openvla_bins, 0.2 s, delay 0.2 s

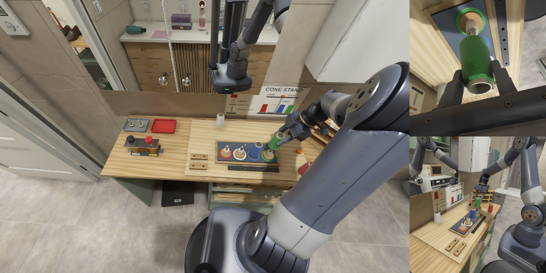R 326 8 670, -41 53 75, -6 80 -60, 44. Base. Camera 718, 0 -60 -80

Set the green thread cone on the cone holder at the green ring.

128 137 139 128 128 128 85 128 128 128
